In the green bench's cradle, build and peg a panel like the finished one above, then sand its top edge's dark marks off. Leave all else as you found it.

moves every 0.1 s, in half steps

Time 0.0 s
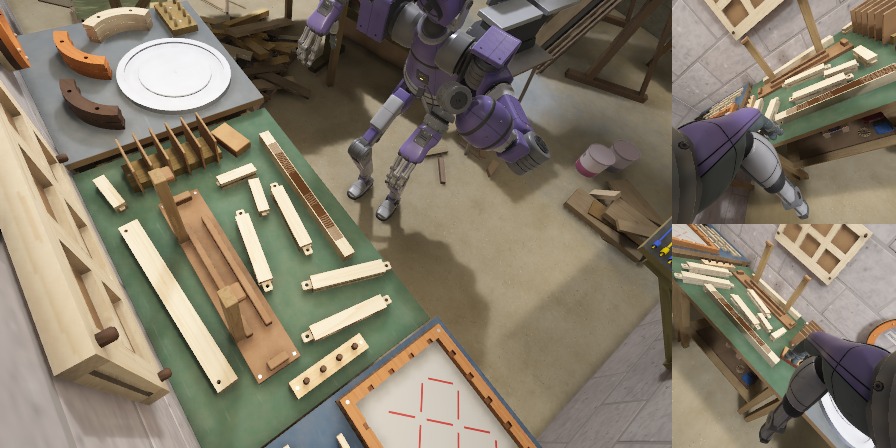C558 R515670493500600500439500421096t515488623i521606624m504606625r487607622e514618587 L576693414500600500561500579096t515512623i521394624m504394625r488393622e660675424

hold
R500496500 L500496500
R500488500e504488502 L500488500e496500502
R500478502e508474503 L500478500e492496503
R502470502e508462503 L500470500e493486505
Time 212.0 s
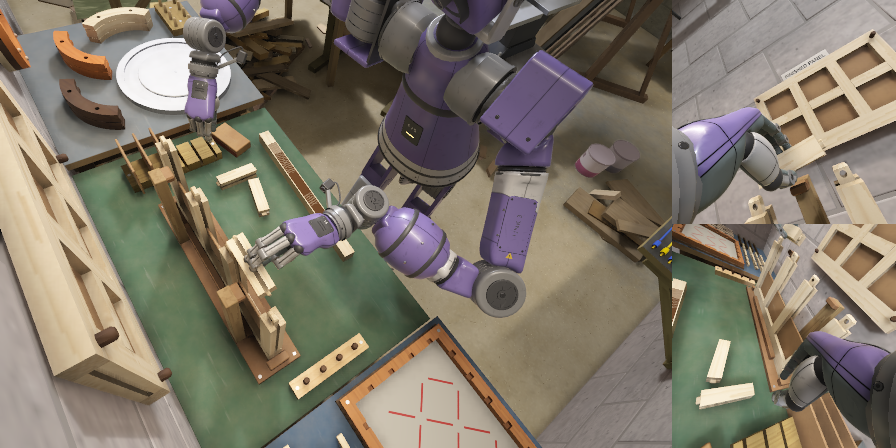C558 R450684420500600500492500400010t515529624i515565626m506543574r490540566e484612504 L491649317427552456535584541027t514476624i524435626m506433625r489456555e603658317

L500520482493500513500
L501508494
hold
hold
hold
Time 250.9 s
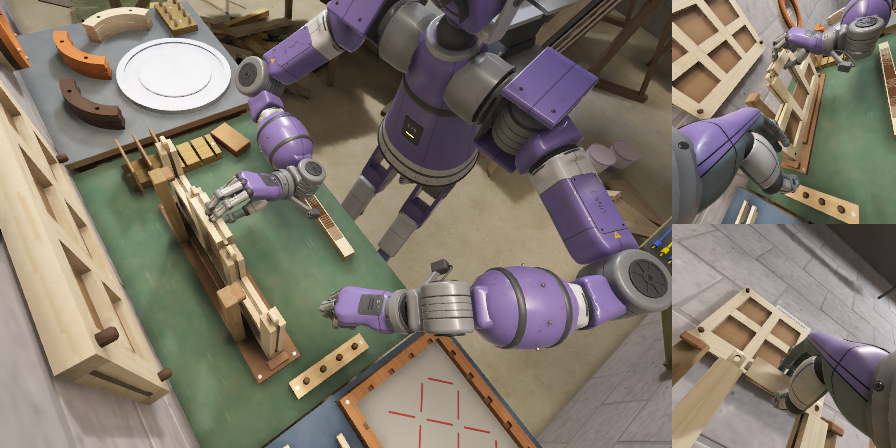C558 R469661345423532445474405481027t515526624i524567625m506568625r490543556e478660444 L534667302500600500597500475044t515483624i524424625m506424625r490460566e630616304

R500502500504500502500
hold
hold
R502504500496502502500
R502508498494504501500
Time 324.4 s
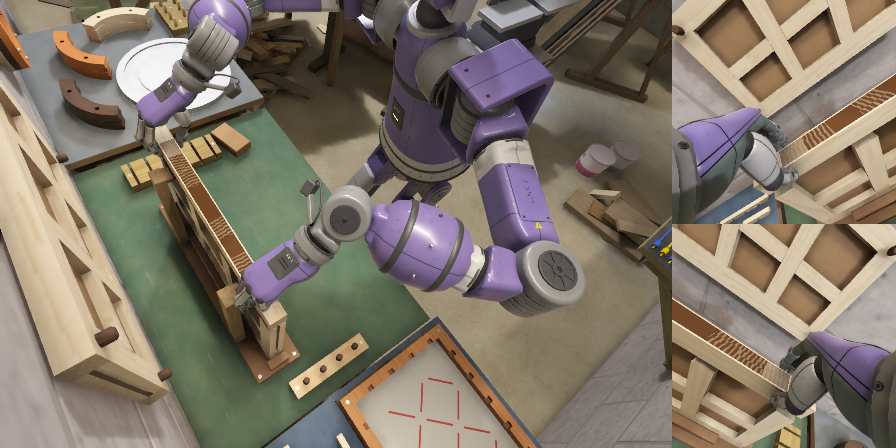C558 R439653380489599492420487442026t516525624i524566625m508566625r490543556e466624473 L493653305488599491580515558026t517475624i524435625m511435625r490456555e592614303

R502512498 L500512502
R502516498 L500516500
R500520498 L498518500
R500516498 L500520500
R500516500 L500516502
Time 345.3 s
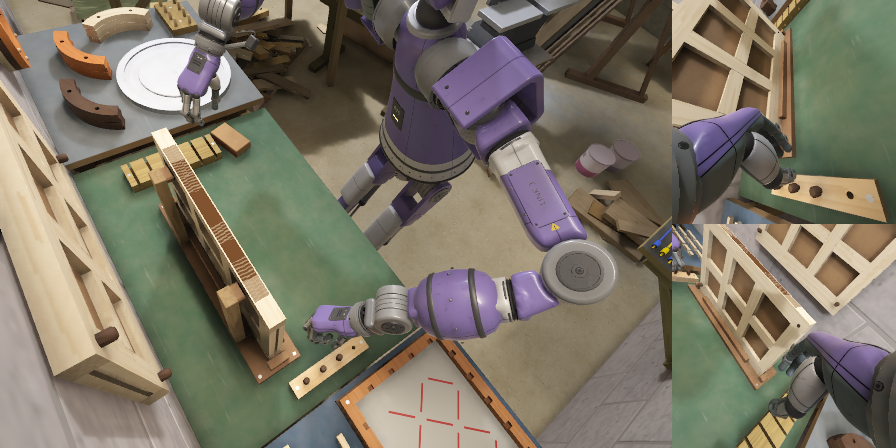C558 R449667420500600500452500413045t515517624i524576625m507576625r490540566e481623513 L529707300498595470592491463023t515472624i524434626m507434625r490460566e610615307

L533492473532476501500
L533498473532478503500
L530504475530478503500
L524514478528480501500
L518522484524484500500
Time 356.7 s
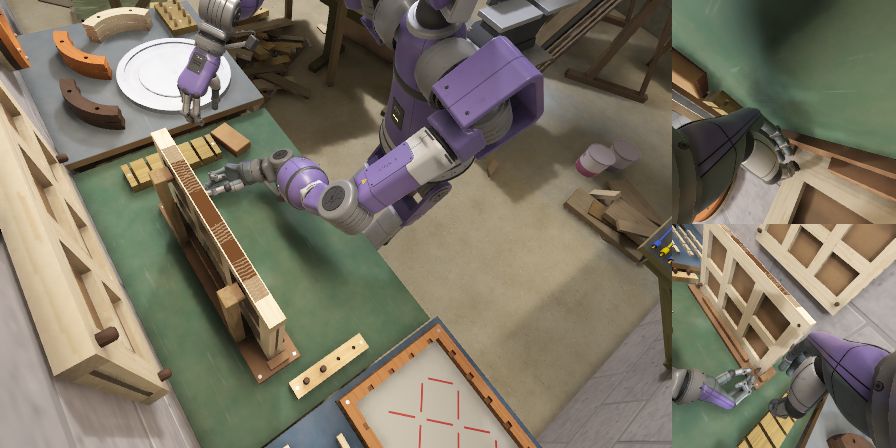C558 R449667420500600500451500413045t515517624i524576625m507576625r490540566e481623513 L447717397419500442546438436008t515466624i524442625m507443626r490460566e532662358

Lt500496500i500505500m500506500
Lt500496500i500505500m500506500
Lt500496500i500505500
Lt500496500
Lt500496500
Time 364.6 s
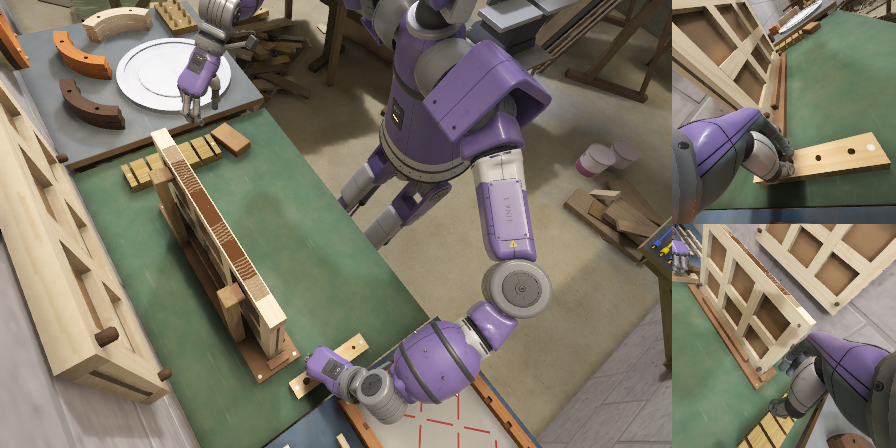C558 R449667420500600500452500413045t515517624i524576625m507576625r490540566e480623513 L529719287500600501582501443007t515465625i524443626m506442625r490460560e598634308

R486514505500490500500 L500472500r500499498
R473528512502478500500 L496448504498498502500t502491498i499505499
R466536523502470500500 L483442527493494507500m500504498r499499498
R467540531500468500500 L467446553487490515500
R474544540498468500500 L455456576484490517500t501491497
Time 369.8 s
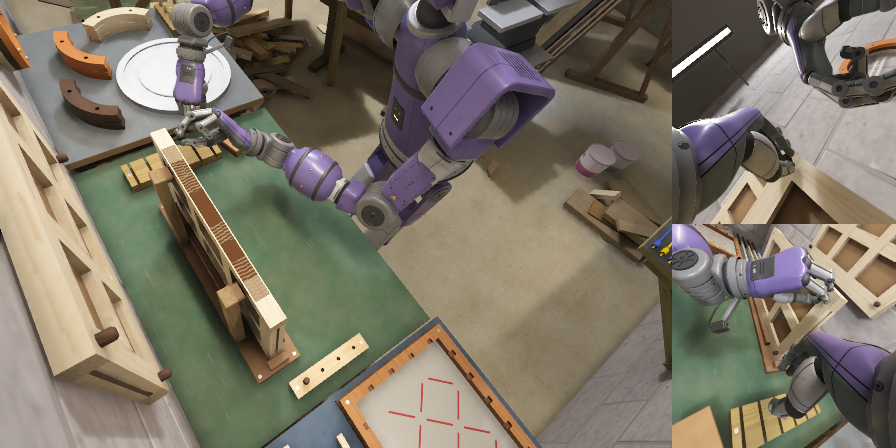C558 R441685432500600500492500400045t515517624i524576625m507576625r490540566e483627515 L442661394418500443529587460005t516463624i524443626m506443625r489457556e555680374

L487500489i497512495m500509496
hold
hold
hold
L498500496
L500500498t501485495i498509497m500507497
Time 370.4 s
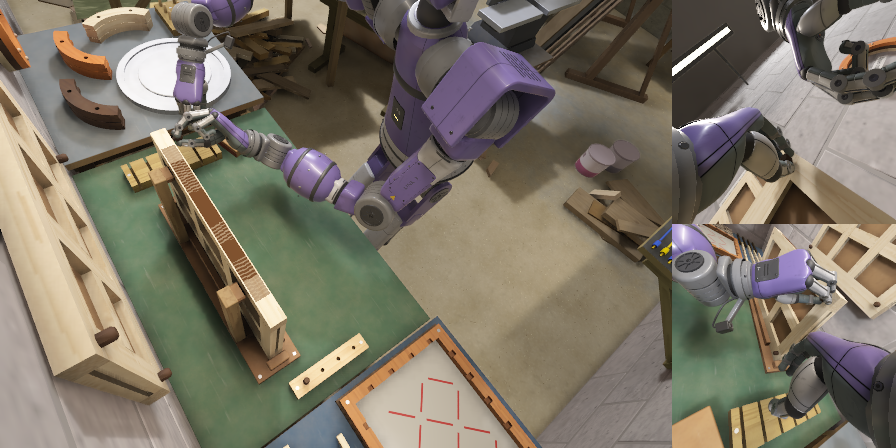C558 R441684432500600500492500400045t515517624i524576625m507576625r490540566e483627515 L441661393418501443529587460005t516463624i524443626m506443625r489457556e554680373

L500500498t500495498i499503499m500502499
Lt500501500i500499500m500499500
Lt500501500i500499500m500499500
Lt500502500i500498500m500498500
Lt500502500i500498500m500498500
L500500500t500506500i500493500m500494500r500501501
Lt500506500i500491499m500492500r500501505
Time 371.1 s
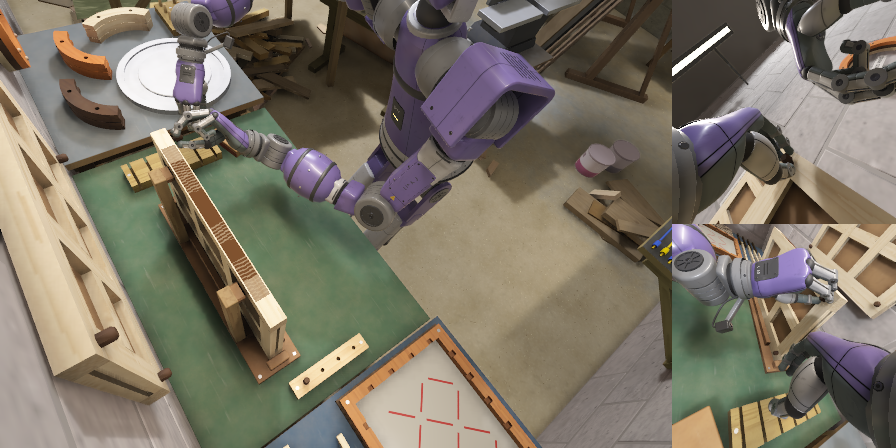C558 R440685432500600500492500400045t515517624i524576625m507576625r490540566e483627515 L441661393418501442529587460013t515467624i524439626m506439625r489457556e554680373

Li499494499m500495500r501503507
Lr501502507
L504500502i499501500r500501505
L521502516r500500503
L542504524502500498500
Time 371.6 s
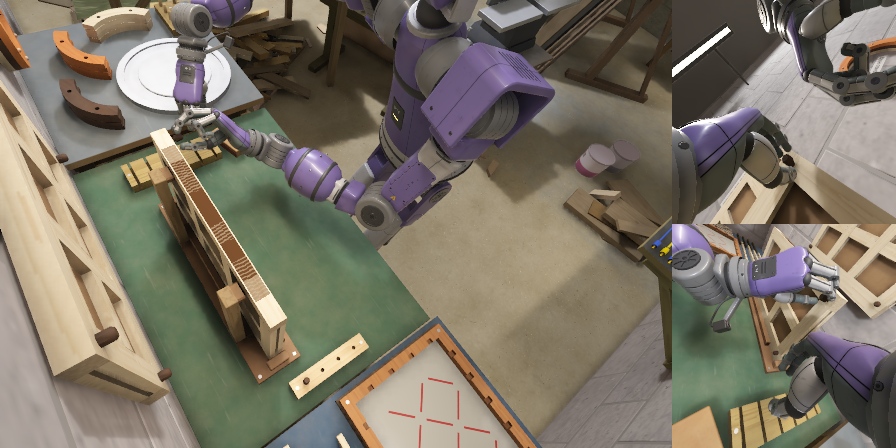C558 R440685432500600500492500400045t515517624i524576625m507576625r490540566e483627515 L443661394418501442529587460023t515472624i523434625m506434625r490460565e556681374

L560518506515496493500
L567532474525492490500
L566544444529488491500
L557548427529488495500
L554550417531488495500
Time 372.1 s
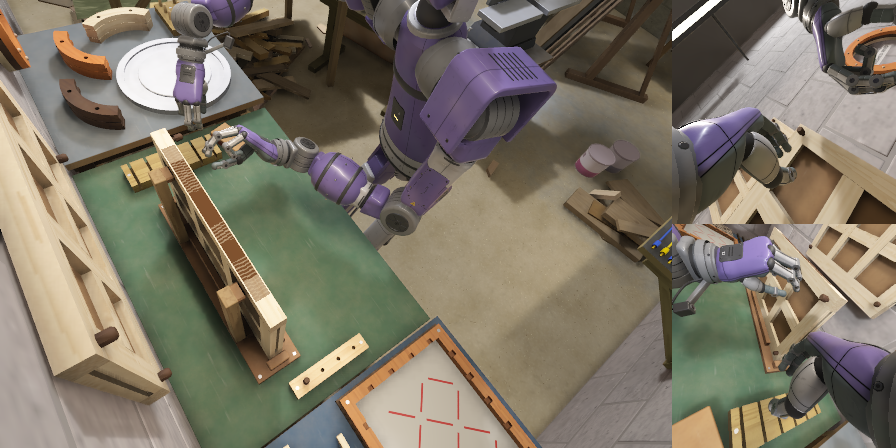C558 R441685432500600500492500400045t515517624i524576625m507576625r490540566e483627515 L460671386423518439537591480023t515472624i523434625m506434625r490460566e573685374

L554546415529486495500
L554540417527484494500
L556540417529484495500
L562536415528482497500
L566528418526482496500
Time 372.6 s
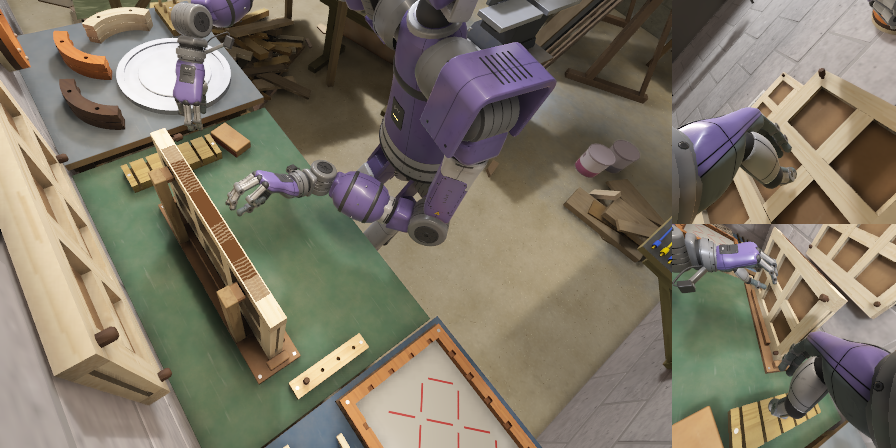C558 R440685432500600500492500400045t515517624i524576625m507576625r490540566e483627515 L475683363433539437542590511023t515472624i523434625m506434625r490460566e589685368

L570522418527480494500
L572516420527478494500
L574510423525478494500
L576508421525478490500
L572508416527480487500
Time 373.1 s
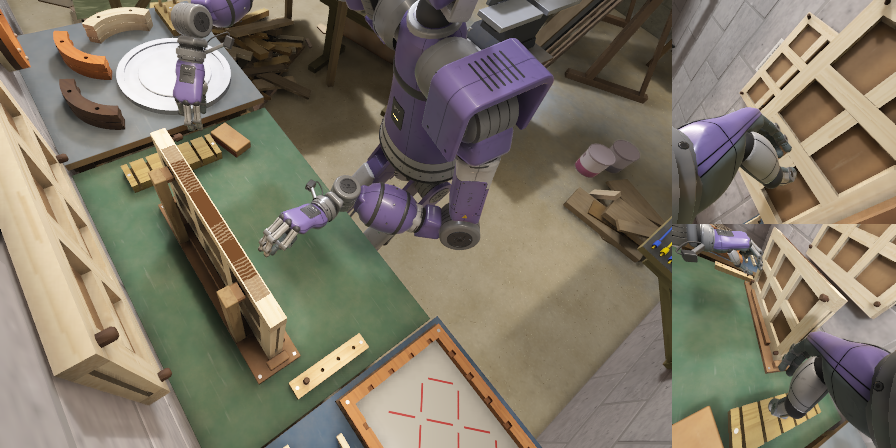C558 R440685432500600500492500400045t515517624i524576625m507576625r490540566e483627515 L496688341448558438542581540023t515472624i523434625m506434625r490460566e606682366

L566508416528484485500
L558512413528488481500
L553516409530492477500e534466433
L541520407530498477500e526456414
L531524410528502477500e517450409
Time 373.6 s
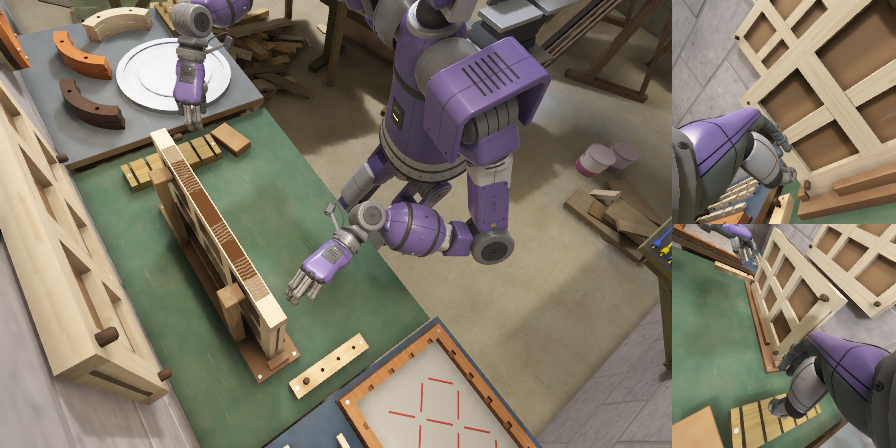C558 R441685432500600500492500400045t515517624i524576625m507576625r490540566e483627515 L512692317465581453551559563023t515472624i523434625m506434625r490460566e617673352

L525528410529504475500e511442407
L520530416530506475500
L516530415530506475500
L512534419530508477500
L507536420530508477500
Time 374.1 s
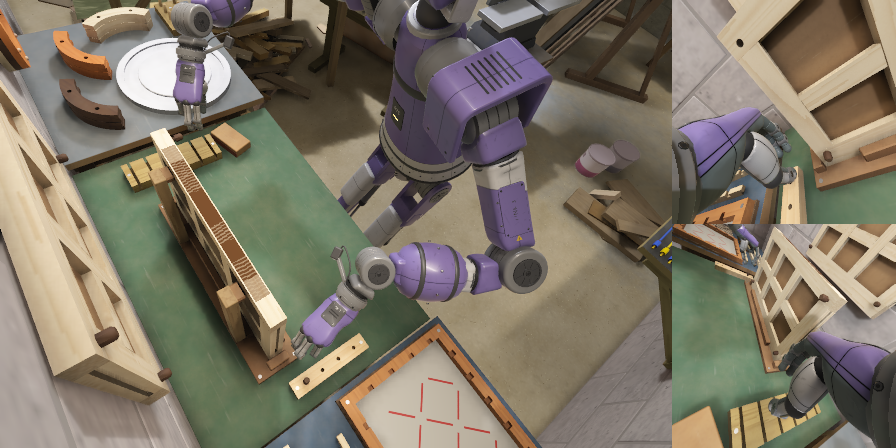C558 R440685432500600500492500400045t515517624i524576625m507576625r490540566e483627515 L518701295484596479565526571023t515472624i523434625m506434625r490460566e617657328

L507536422528506477500
L506538436526504478500
L503536452524502484500
L500522476513502491500
L501508492
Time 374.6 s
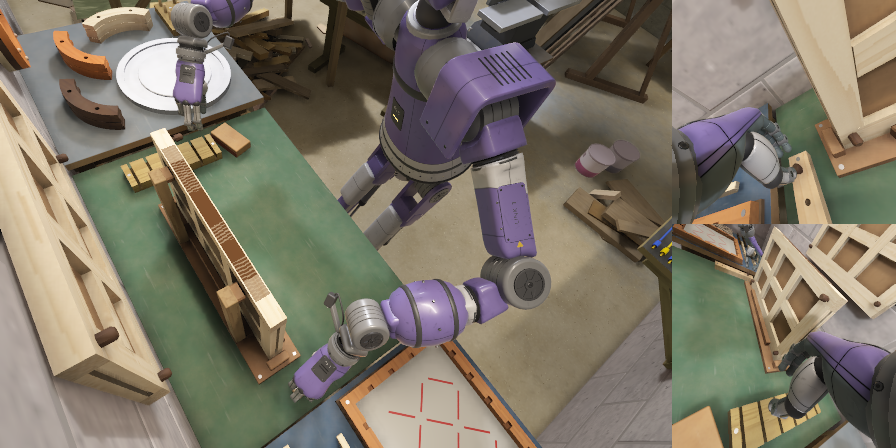C558 R440685431500600500492500400045t515517624i524576625m507576625r490540566e483627515 L519710281500600500570500572023t515472624i523434625m506434625r490460566e608648318

L500500500500500500500
hold
L500504502
L500520502
L502534500502500500500
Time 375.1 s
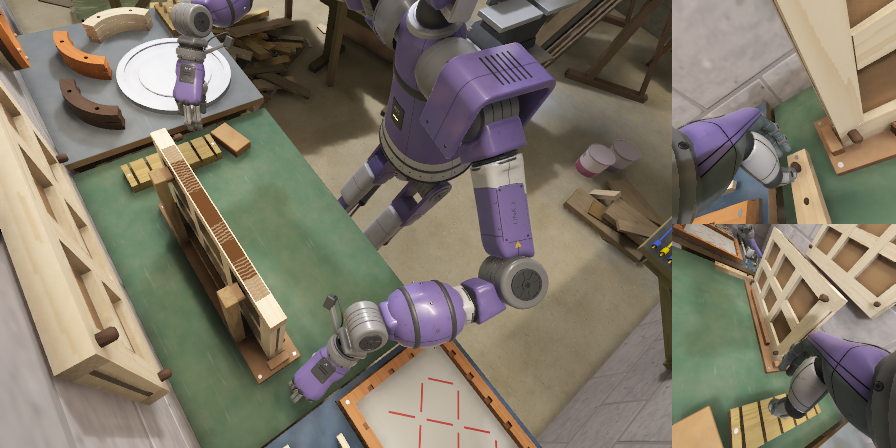C558 R440685432500600500492500400045t515517624i524576625m507576625r490540566e483627515 L519713281500600500570500572023t515472624i523434625m506434625r490460566e608649318

L500540500
L500536500
L500522502
hold
L500500500
Lt500497500i500502500m500502500
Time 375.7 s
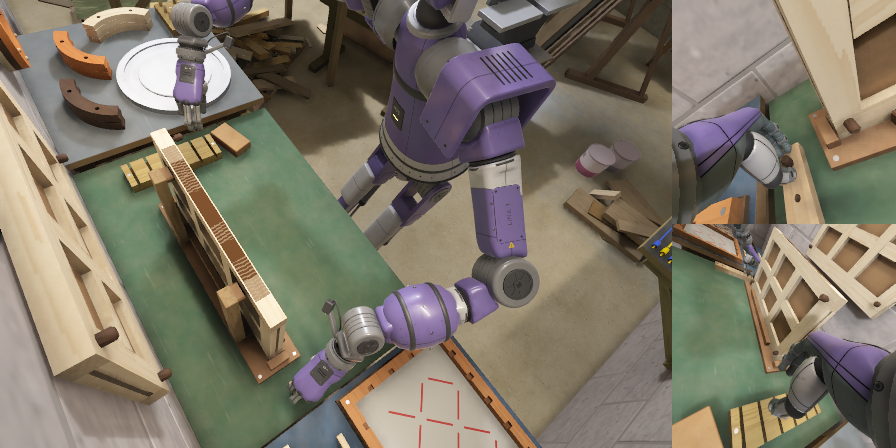C558 R440685432500600500492500400045t515517624i524576625m507576625r490540566e483627515 L519719281500600501570499572023t515472624i523434625m506434625r490460566e607653320

Lt500495500i500504500m500504500
Li500504500m500504500
Lt499496500i500504500m500504500
Lt499496500i500504500m500504500
Lt500496500i500505500m500504500
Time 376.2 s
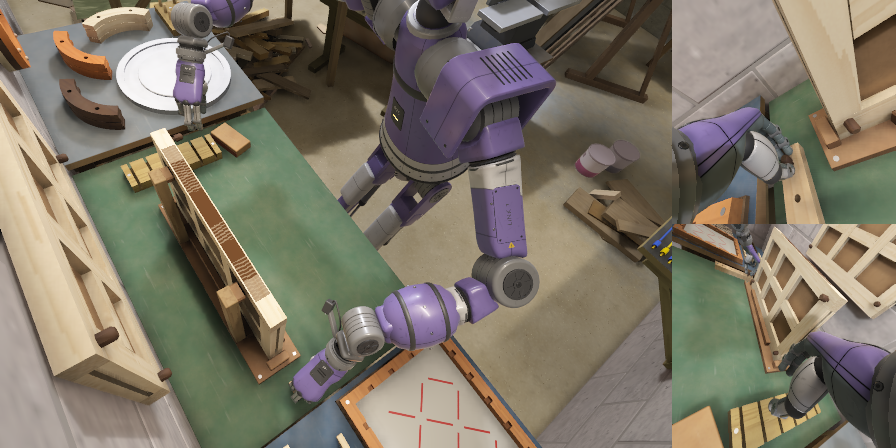C558 R440685432500600500492500400045t515517624i524576625m507576625r490540566e483627515 L519719281500600501570499572011t515466624i523440625m506440625r490460566e606653320

Lt500496500i500505500m500504500
Lt500501500i500505500m501500500
Lt500496498i500501499m500501499
Lt501491497i499502498m500503498r500500498
Li500501499r500500497
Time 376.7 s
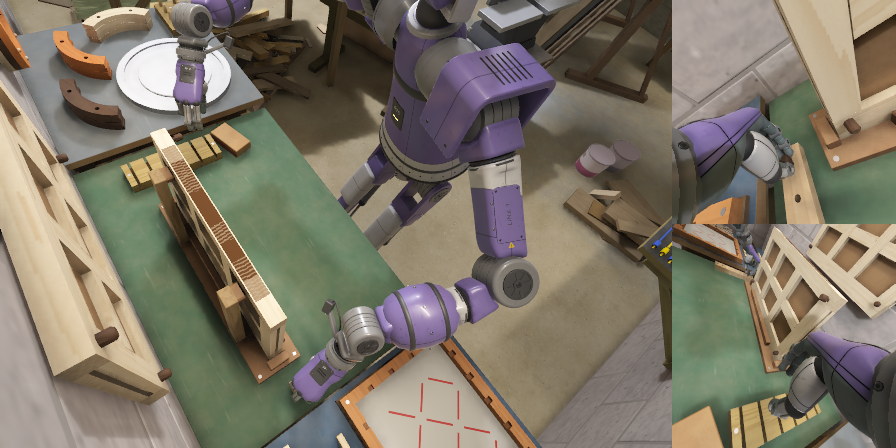C558 R440685432500600500492500400045t515517624i524576625m507576625r490540566e483627515 L519719281500600501570499572008t515465624i523442625m506441625r490460565e607653320

Lt501494498m500502499
Lr500500497
Li499503499r500500497
Lm500503499
R500500498498500502500t500502500i500498500m500498500 L500496500t500494499r500499497
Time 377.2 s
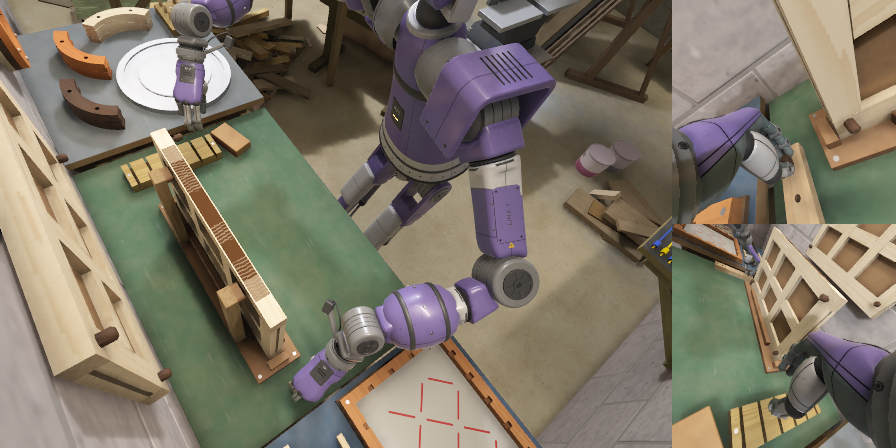C558 R440685431500600499492499400044t515517624i524576625m507576625r490540566e483627515 L519719281500600501570499572008t515465624i524442625m506441625r490460560e607653320

R498502482491498511500t500505500i500496500m500496500 L500474500
R495504465484496521500m500496500 L502448498e512466481
R494502457476496524500t500504500i500497500m500496500 L510430497497504510500t501493498r500499499
R496504457472496523500t500503500i500496500m500496500 L518420496494508520500r500499499
R496504461470496523500t500503500m500496500 L524410498494514526500i499504499e565430494
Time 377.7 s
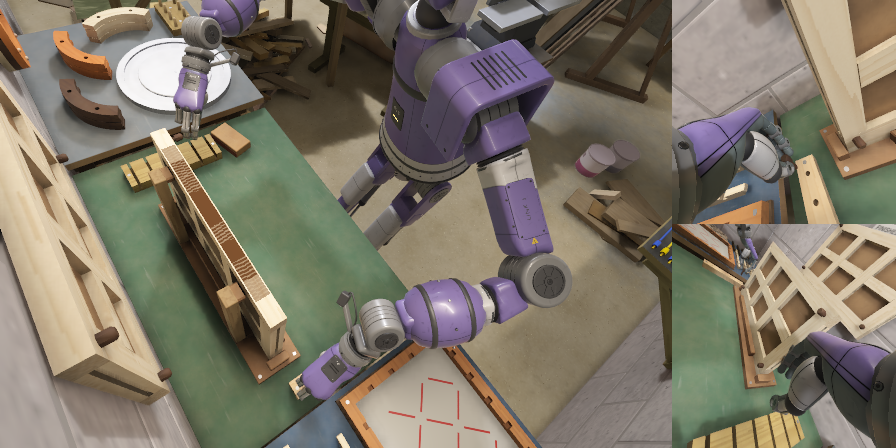C558 R439685421482596480498479402033t515523624i524571625m507570625r490540566e484630515 L522702280490599498572509568008t515464624i524442625m506441625r490458558e614642317

R497504468468496523500t500503500i500497500m500496500 L526402498495516528500t501492498m500504499r500499498e569446511
R498502476470496525500t500503500i500497500m500496500 L530402503495516530500e572468529
R500502484473498528500t500504500i500497500m500496500 L533408507495516530500e570486543
R501498492475500530500i500497500m500496500 L533416513491514531500e567500553
R502498500479502532500t499504500i500497500m500496500 L528430519489510533500
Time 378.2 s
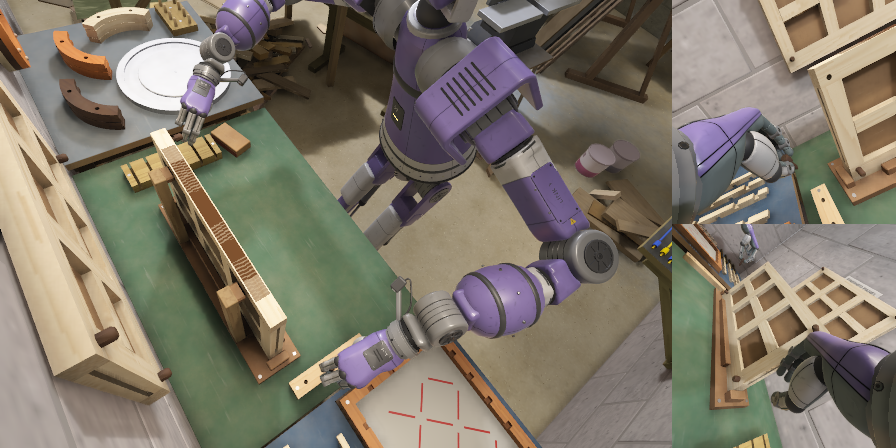C558 R437685416460581456508456411023t516527624i524566625m507564625r490540566e490637518 L529677282463593495575534556008t515464624i523442626m507441625r490457556e632634325

R505498507483504535500t499504500i500497500m500496500 L524442522487508533500
R505494511486506537500t500504500i500497500m500496500 L518452526485504533500
R509492513488506537500t500504500i500497500m500496500 L511464529483500533500
R511490513488508537500t500504500i500497500m500496500 L503472530479498530500
R511486509488508537500t500504500i500497500m500496500 L497478532477498528500
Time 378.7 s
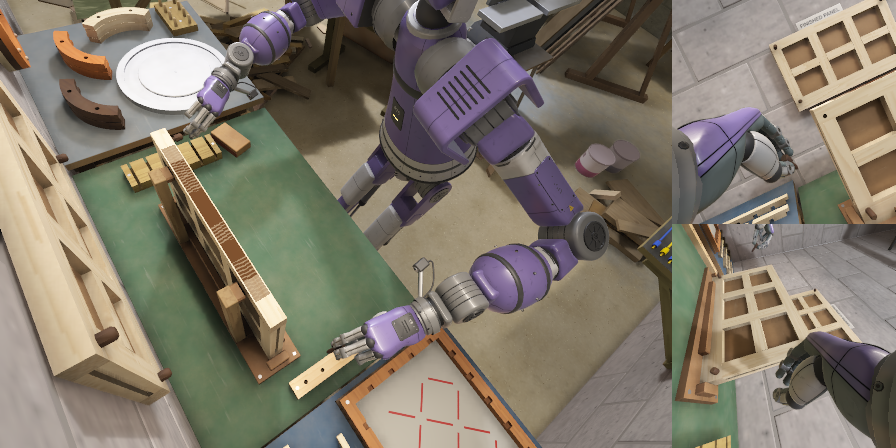C558 R439681418434557451519449416012t515533624i524562625m507558625r490540566e506652521 L531665289437576481562563546008t515464624i523442626m507441625r490457556e642643341

R514484505488506537500t500504500i500497500m500496500 L491484531479496528500
R518478498488506537500t500504500i500497500m500495500 L487490531477494528500
R523472488488504537500t500504500i500496500m500495500e579570451 L485492533477492528500
R529462473488500537500t500504500m500495500e564560442 L483494533477492526500
R532456455487498535500t500504500i500496500e551556432 L479498532475492526500
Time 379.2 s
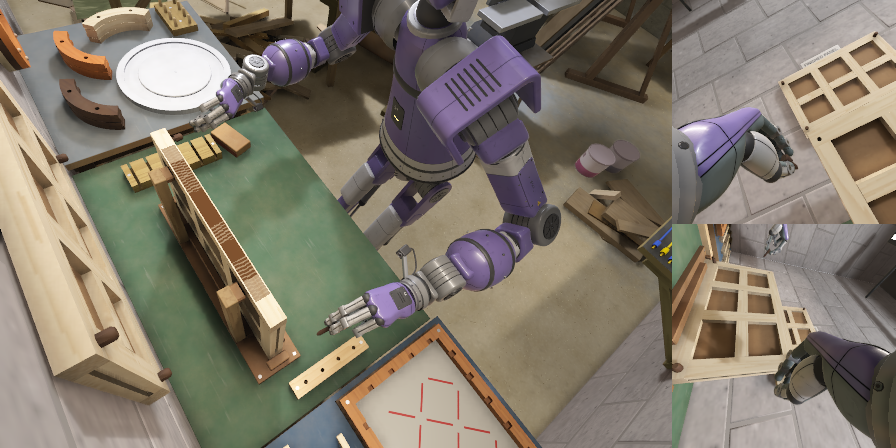C558 R444672414419525448534449421000t515539624i524557625m507551625r490540566e527672510 L526662298423552463541585533008t515464624i523442626m507441625r490457556e637662359

R534450437485494533500t500504500i500496500e533550425 L477502530475492526500t500493497
R527450428485490531500t500504500i500496500e513540423 L475502528477492526500
R510460433488492525500i500496500 L473502528477490526500
R497474445490494517500t500506498i500499499m499497498 L473504528475490526500
R495490471495496510500t501510496i499497498m499495497r500500497 L473506526476492524500
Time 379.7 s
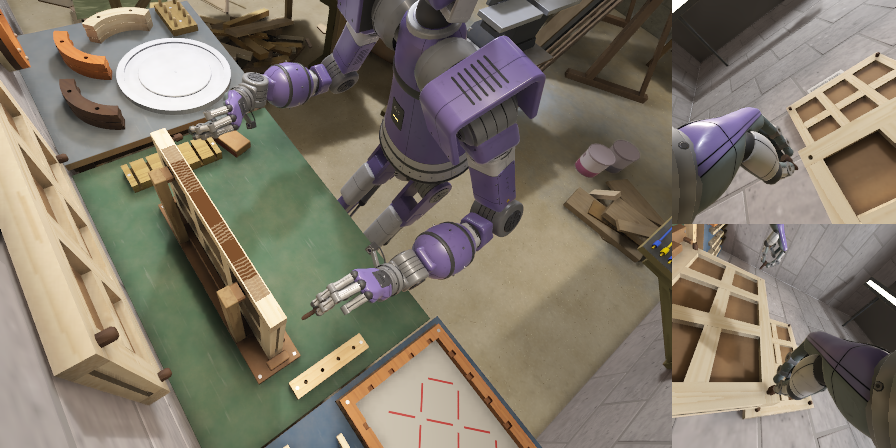C558 R448661398419501442550450430000t515542624i524552625m506551625r490540566e531682490 L519661305418522447516598515008t515464624i523442625m507441625r490457556e626674372

R497496490t500505498i499500499m500497498 L471506525478492524500
Rm500498499r500500497 L472504519480492522500
Ri500499500r500500497 L475504512482494520500
Rr500501498 L484504504489498511500
hold
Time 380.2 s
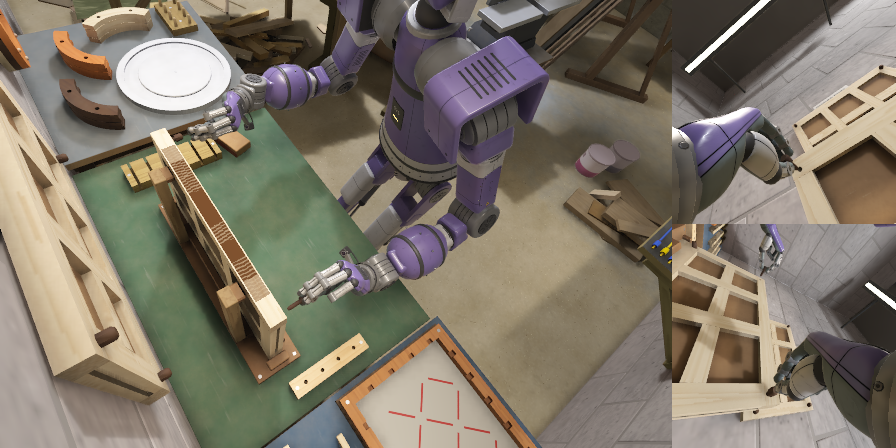C558 R448661398419500441551450430000t516543624i524553625m506551625r490541561e530683489 L513661308419500441500600500008t515465624i523442625m507441625r490457556e614680374

hold
hold
hold
hold
L494502495495500506500
L491502493493500509500
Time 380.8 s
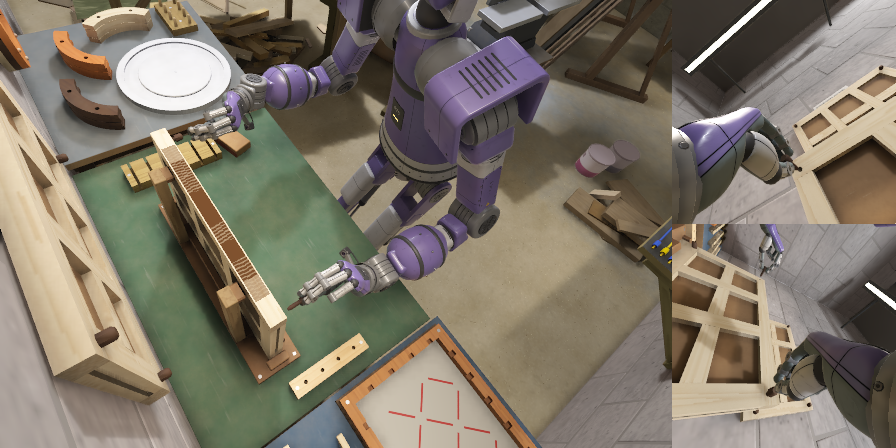C558 R448661398419500441551450430000t516543624i524553625m506551625r490541561e530683489 L513661308419498441499600499008t515464624i523442625m507441625r490457556e614680373

L487502491493500509500
L487500493495500508500
L487500491
L489500491
L493500493
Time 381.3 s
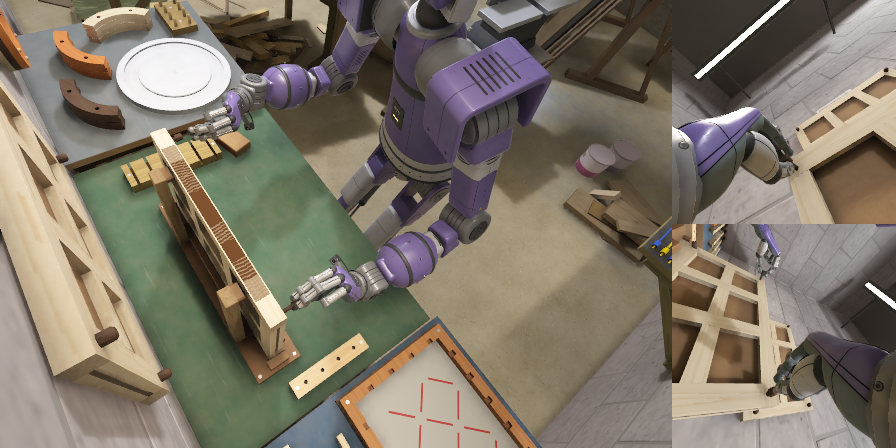C558 R448661398419500441551450430000t516543624i524553625m506551625r490541561e530683489 L510661305419492441493600495008t515465624i523442625m507441625r490457556e609682370

L498500498500498500500
hold
hold
L492500495t500491498i499505498m499505497
L483500488t500485496i499508497m499508496
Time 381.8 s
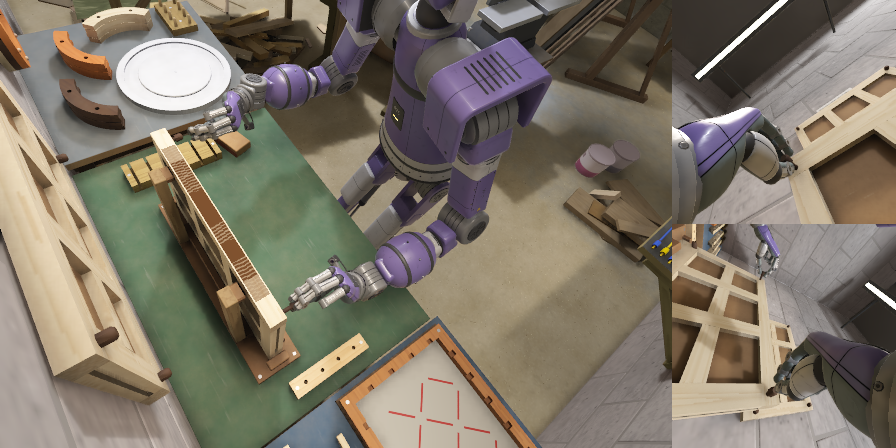C558 R448661398419500441551450430000t516543624i524553625m506551625r490541561e530683489 L509661305420491441493600495007t515465624i523442625m506442625r490457556e607682370

L479500486t501482494i499509496m499509495
L481500486
L489500491m500509496
Li498508497
L494498495
